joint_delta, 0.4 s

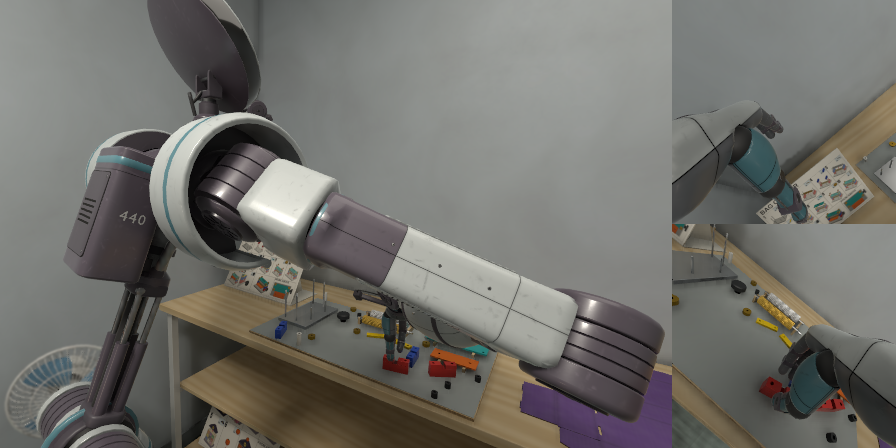R joints 66 64 -75 130 -149 58 -126, 541 -180 71, 0 1 -100, 93 37 0, 34, tips 21 31 153, 30 85 155, 6 85 154. L joints 88 61 -21 94 66 -104 15, 684 525 573, 0 0 -100, -100 0 0, 119, tips 21 14 152, 30 -130 154, 6 -130 154. Torso joints 509. Camera -242 -659 550, 73 67 -14, 68 -73 4

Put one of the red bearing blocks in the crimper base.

R482485482472467480509500t501500500i500500500m500500500 L499500500500500500500500
